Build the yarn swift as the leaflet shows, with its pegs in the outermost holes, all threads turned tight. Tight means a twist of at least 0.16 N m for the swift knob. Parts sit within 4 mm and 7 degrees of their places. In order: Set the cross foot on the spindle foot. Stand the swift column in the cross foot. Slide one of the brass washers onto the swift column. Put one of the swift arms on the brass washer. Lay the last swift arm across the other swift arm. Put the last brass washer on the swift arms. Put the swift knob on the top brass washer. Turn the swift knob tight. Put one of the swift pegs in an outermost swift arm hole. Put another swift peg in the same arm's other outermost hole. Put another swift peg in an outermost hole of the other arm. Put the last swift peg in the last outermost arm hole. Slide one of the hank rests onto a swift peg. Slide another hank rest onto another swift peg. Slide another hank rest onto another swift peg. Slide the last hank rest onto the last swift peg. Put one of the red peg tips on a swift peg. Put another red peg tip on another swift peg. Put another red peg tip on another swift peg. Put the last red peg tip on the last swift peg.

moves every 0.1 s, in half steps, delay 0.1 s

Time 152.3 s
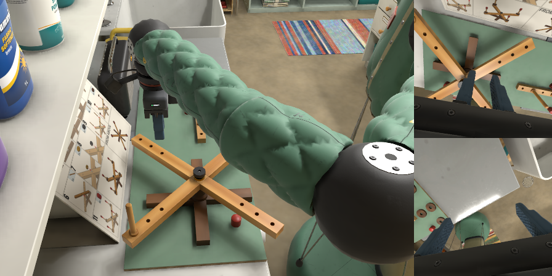C541 R499628597500600500524500597110e609568660 L474643420500600500493500600027e542574311

L530518609e423486576
L530520611e421484585
L530520611e422488589
L530520611e425492591
L530520611e426496600
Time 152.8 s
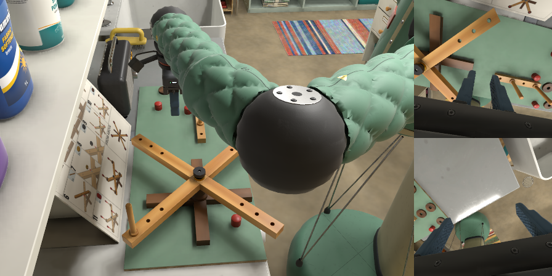C541 R499628597500600500524500597110e609568660 L480649449500600500493500600027e524570329

L530520609e430498601
L530520609e433504606
L530520606e439504609
L530520606e444506610
L528518602e450508605
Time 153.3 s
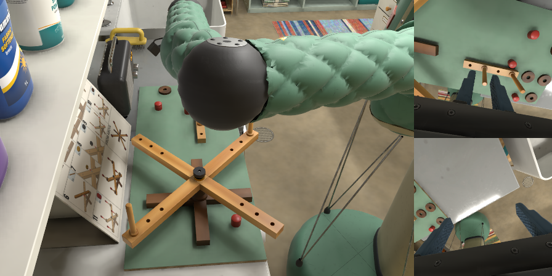C541 R499628597500600500524500597110e609568660 L487655478500600499493501600027e507568354

L526518597e456512602
L521516579e466512587
L517510563
L514506542
L509502524
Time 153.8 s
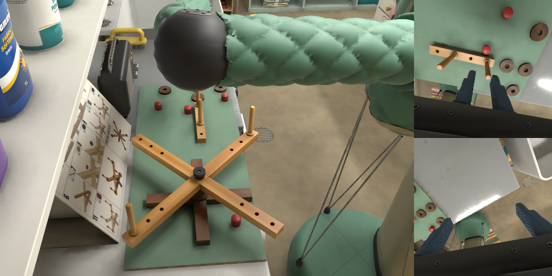C541 R499628598500600500524500597110e609568660 L492659500500600500493500600027e497569377

L505502510
hold
hold
hold
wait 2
L501498493
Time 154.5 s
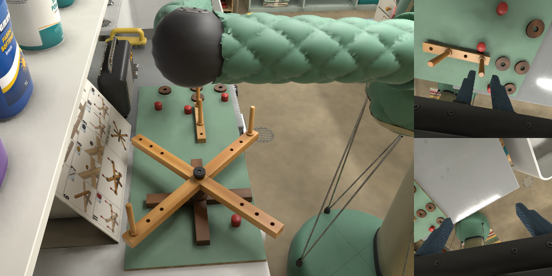C541 R499628597500600500525500597110e609568660 L493660502500600500493500600027e496570380

hold
hold
hold
L503508497
L503522497
L503540497
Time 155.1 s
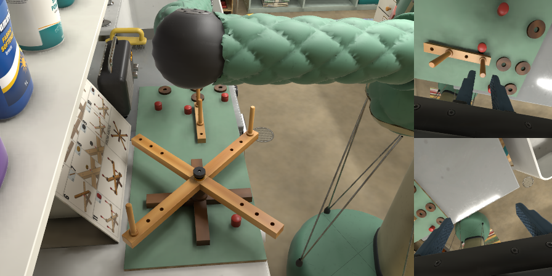C541 R499628597500600500524500597110e609568660 L493661501500600500493500600027e496570380

L503550497
L503556497e491532516
L501548498
L501534498
L503522497
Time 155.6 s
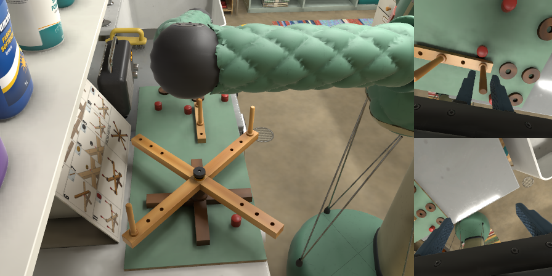C541 R499628597500600500524500597110e609568660 L493673501500600500493500600027e494576382

hold
L501500498
L501498498500500500473
hold
hold
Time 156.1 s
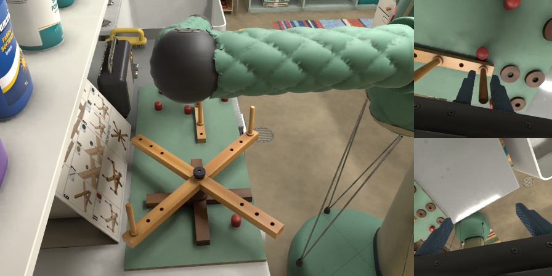C541 R499628597500600500524500597110e609568660 L493677501500600500493500600027e494578382

hold
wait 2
L501484498
L503470497
L500448494
L496434489e505474491
